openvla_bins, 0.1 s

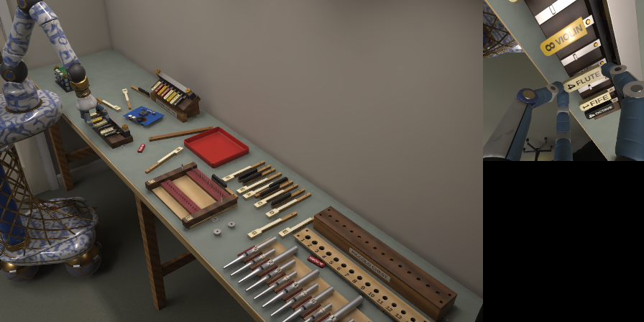R -657 -161 2169, 11 81 58, 92 13 -36, 39, tips 0 -8 148, 56 33 148, -8 4 148. Base. Camera 1153, -2 -82 -57

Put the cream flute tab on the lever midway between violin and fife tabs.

128 129 129 128 128 128 43 128 128 128 128 128 128 128 128 128 128 128 128
